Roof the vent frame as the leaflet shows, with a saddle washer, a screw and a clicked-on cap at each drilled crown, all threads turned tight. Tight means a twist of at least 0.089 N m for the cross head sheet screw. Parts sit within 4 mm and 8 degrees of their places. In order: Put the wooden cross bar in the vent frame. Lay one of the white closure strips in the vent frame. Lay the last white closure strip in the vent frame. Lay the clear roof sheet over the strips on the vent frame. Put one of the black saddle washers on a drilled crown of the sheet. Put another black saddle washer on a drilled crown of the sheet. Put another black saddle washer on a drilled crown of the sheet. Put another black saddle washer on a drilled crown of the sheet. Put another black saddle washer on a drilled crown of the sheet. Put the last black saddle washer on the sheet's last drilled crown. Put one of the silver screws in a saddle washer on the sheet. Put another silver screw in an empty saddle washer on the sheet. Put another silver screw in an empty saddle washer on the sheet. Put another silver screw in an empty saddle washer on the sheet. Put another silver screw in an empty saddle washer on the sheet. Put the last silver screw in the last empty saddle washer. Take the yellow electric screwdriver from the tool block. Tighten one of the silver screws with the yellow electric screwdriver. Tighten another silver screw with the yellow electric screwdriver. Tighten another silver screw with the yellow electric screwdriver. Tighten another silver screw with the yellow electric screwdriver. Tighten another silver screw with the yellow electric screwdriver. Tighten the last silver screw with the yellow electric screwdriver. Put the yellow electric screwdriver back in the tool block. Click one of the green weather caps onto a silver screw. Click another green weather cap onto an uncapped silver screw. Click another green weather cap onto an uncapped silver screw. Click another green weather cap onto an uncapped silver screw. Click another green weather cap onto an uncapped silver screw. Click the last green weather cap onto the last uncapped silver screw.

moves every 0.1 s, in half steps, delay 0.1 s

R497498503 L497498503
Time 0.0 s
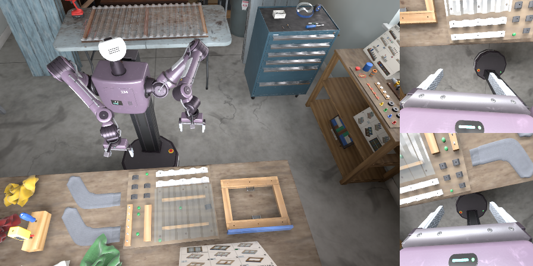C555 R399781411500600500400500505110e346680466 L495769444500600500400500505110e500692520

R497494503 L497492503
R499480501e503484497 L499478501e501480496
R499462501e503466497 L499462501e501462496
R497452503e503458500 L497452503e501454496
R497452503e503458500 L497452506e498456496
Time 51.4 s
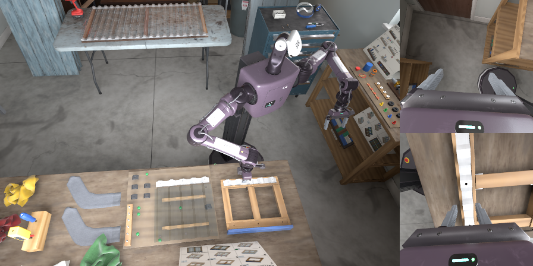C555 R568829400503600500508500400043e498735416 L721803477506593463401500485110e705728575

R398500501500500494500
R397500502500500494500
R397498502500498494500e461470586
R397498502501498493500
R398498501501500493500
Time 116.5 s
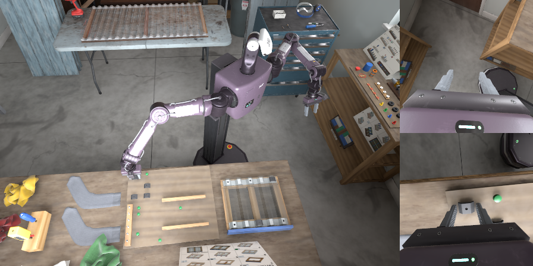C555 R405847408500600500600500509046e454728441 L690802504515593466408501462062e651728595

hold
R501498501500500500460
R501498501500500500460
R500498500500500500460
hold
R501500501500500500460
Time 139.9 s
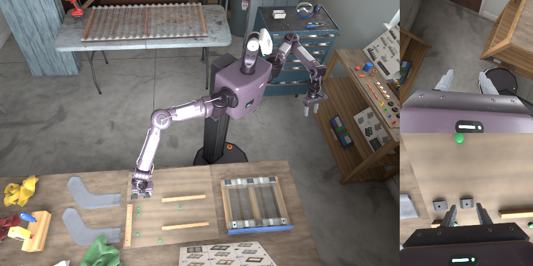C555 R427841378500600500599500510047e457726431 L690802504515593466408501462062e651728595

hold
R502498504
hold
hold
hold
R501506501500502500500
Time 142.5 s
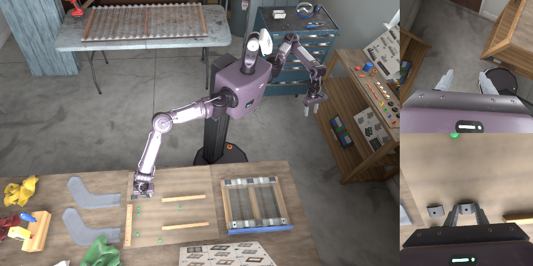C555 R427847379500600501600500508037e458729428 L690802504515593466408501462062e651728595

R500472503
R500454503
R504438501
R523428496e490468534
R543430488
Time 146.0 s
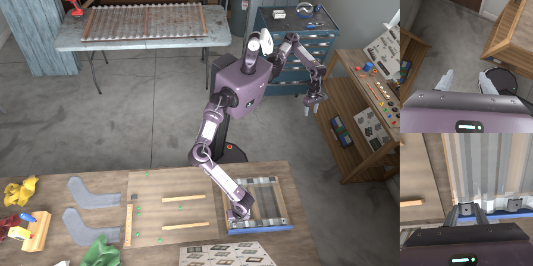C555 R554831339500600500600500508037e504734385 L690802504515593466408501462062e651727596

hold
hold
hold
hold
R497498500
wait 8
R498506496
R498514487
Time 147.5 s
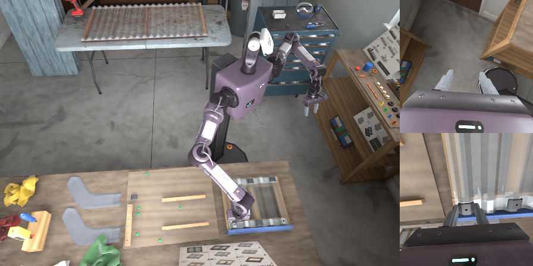C555 R554831339500600500600500508037e504734385 L690802504515593466408501462062e651727596

R498518485
R499518486
R498518493
R499516499500500500510
R499512501500500500506
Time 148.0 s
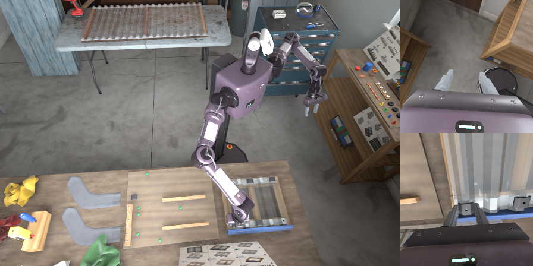C555 R554836335500600500600500508037e508736384 L690802504515593466408501462062e651727595

R500510503
R499506501
R499502501
hold
hold
hold
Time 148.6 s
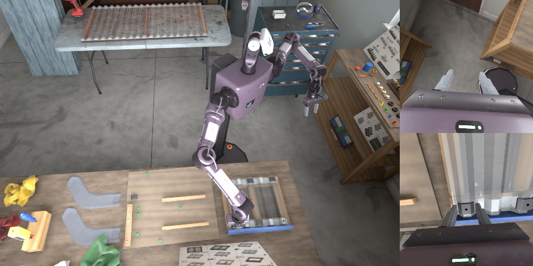C555 R554838335500600500600500508043e509737384 L690802504515593466408501462062e651727596

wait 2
R499486501
R496472502500500500504
R489458503
R476454508497500500500
R445468518494500500500
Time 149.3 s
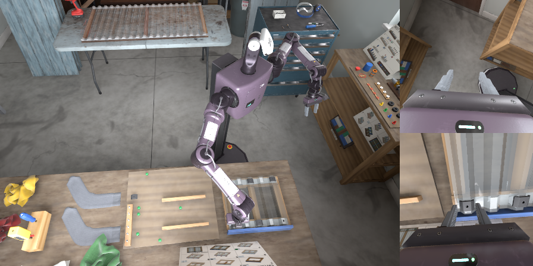C555 R553833336500600501600500508043e506735385 L690802504515593466408501462062e651727596

R415488524493500499500
R398498528493500499500
R396500529493500499500
R399500529493498499500
R399500529493498499500
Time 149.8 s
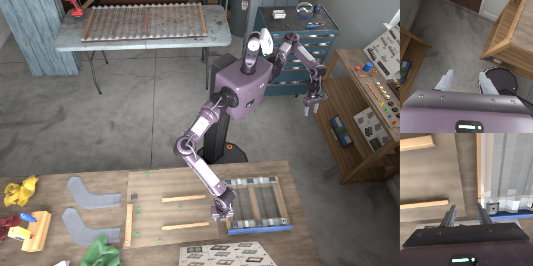C555 R531829341500600494600500508047e484731395 L690802504515593466408501462062e651727596

R399498529493500499500e434488562
R401498531493500499500e442490566
R399498529493500499500e445490569
R399498529493500499500e450490568
R399498529493498499500
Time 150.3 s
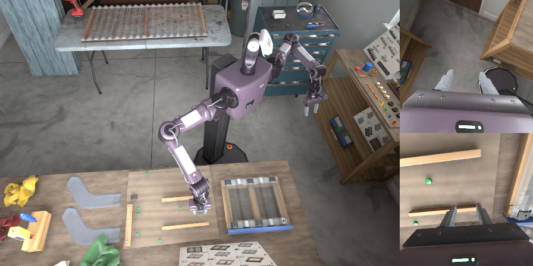C555 R503829349501599487600500509047e466727413 L690802504515593466408501462062e651728595

R399500529492498500500
R398500531492500500500
R399498529493500499500
R399498529493500499500e481490559
R399498529492500500500
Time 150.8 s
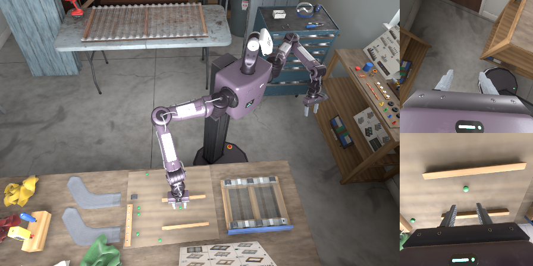C555 R473829357502598480600500510047e456722435 L690802504515593466408501462062e651727595

R399498529490500499500
R399498529493500499500
R399498529493498499500e494496536
R399498529492498500500e496500531
R399498529492500500500e497500527
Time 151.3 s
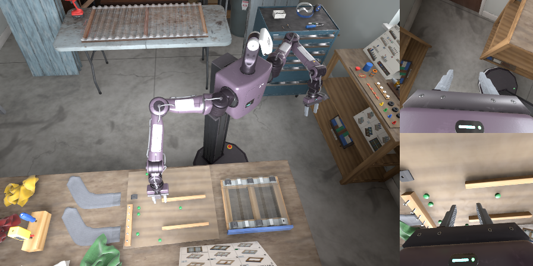C555 R445829365503596472599500510047e454720446 L690802504515593466408501462062e651727595

R399498529493500499500e498502517
R399498529493500499500e498510511
R402498526492500500500
R415508524492500500500
R430520520493500499500
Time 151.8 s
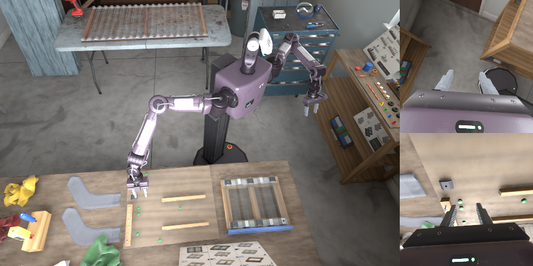C555 R420829372504594466599500511047e453722449 L690802504515593466408501462062e651727595

R451534515
R472542510499500501500
R489538503
R496528502
R501514501
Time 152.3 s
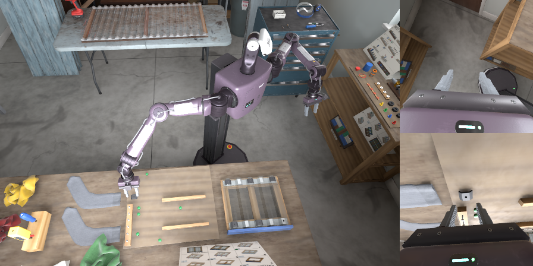C555 R408839375504593463599500511047e454732444 L690802504515593466408501462062e651727595

hold
R500498503
hold
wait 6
R503498503
hold
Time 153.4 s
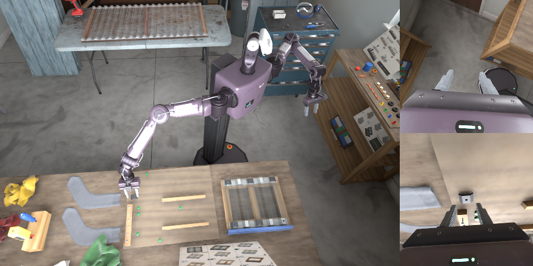C555 R408840375504593463599500511047e454732444 L690802504515593466408501462062e651727595

hold
hold
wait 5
R501508501
R501516501500502500500
R500520500
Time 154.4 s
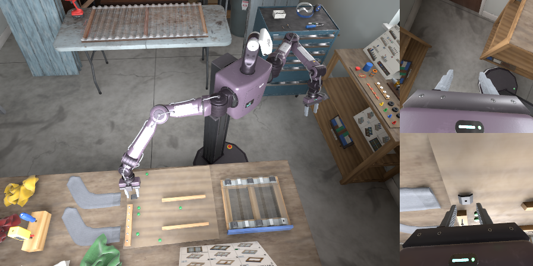C555 R409841375504593463599500511047e454732444 L690802504515593466408501462062e651727595

R499520501
R500520500
R501516501e503522500
R501508501
hold
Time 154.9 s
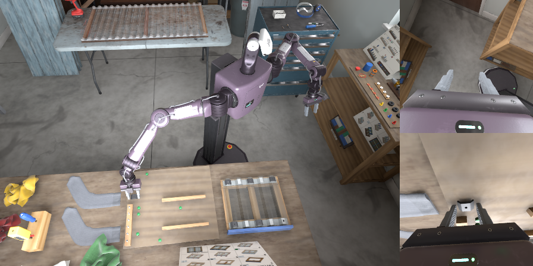C555 R409847375504593463599500510047e455738442 L690802504515593466408501462062e651728595

hold
R501498501500500500460
R501498501500500500460
R501498501500500500460
R500498503500500500460
hold
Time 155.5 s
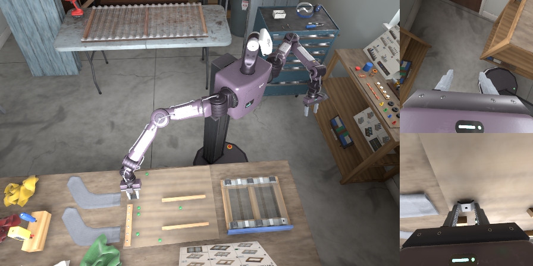C555 R409847375504593463599500510037e455738443 L690802504515593466408501462062e651728595

hold
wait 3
R500486500
R500472500
R501454501
R506438503
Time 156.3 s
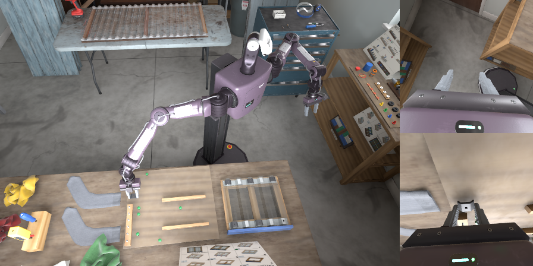C555 R408843375504593463599500510036e454736443 L690802504515593466408501462062e651728595

R524430501
R549432494499500499500
R577456490e499466543
R597484486
R606498486
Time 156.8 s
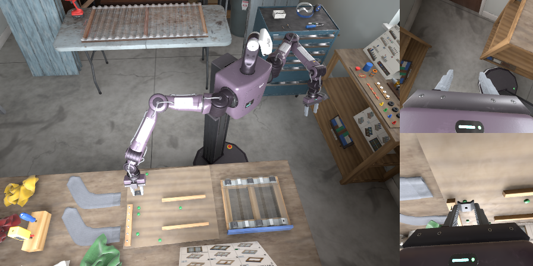C555 R421828373503593463600500510036e453723453 L690802504515593466408501462062e651728595

R606500486
R606500486
R604500488500500500500e499504510
R604498488e499510504
R606498486
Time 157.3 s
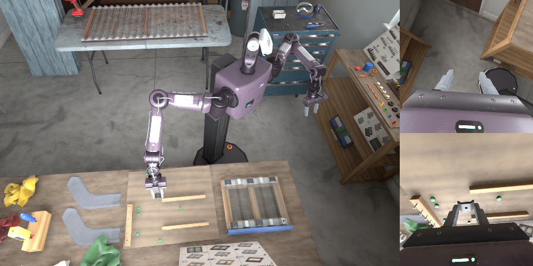C555 R450828369503593463600500510036e453721457 L690802504515593466408501462062e651728595

R606500486
R604500488
R604500488e500516470
R603500486e501520463
R604498485e504520452
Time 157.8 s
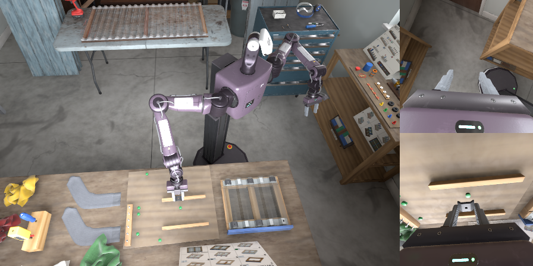C555 R482828365503593463600500510036e453725450 L690802504515593466408501462062e651728595

R604500488
R604500488500502500500
R604498488
R604498488e524516418
R604498488e534516414
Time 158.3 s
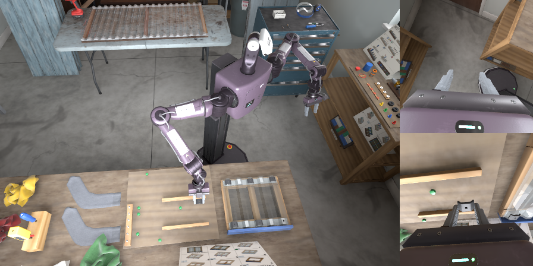C555 R508828362503593463600500509036e456727435 L690802504515593466408501462062e651727595

R604498488e543510406
R603498486
R601500488
R603500489
R604498488
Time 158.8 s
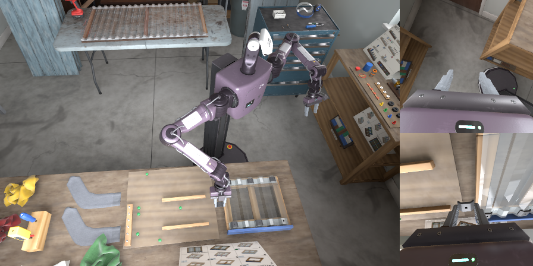C555 R540828357503593463600500509036e474730404 L690802504515593466408501462062e651727595

R603498486
R603498489
R603498489e602498440
R604498488e606498448
R603496486e606500459
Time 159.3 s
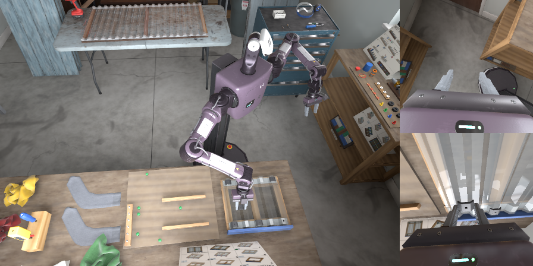C555 R566828354503593463600501509036e495730389 L690802504515593466408501462062e651727595

R601498488e604502468
R603498486e607506479
R603498489e607508488
R603498489e606506495
R601498488
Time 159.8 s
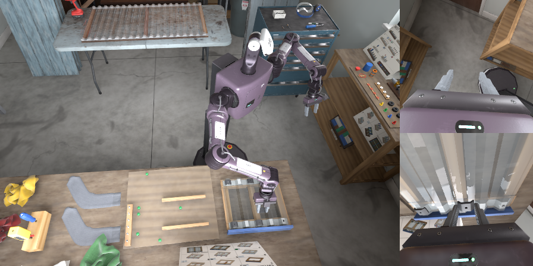C555 R598828350503593463600501509036e529731381 L690802504515593466408501462062e651727596

R600498486
R593498488
R583498490499502499500
R555504494
R527512498
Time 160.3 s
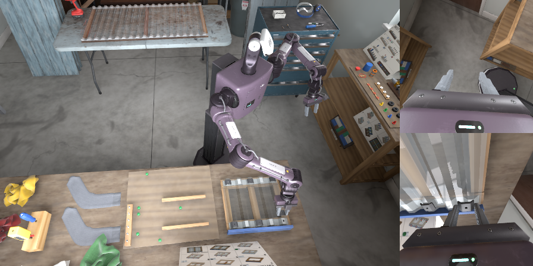C555 R622829347502593463600501508036e553734386 L691802504515593466408501462062e651727596

R507508498
hold
hold
hold
hold
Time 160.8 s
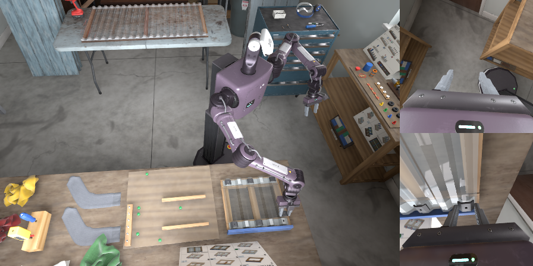C555 R623830347503593462600500508036e554735386 L690802504515593466408501462062e651727596

hold
R496500499
R494500497
hold
hold
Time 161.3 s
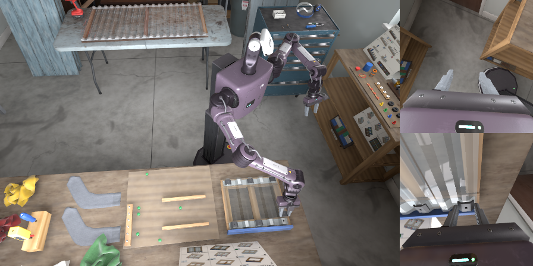C555 R623830346503593462600500508036e554735386 L690802504515593466408501462062e651727596

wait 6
R495502493
R498506485
R499510477
R498514473
R498514476
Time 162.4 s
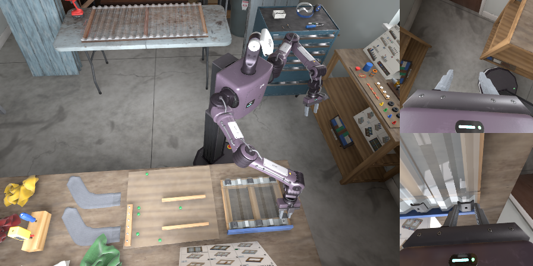C555 R623832342502593463600500508036e556737387 L690802504515593466408501462062e651727596

R498512485
R497512492
R497514497500500500510
R497514500500500500506
R499510501
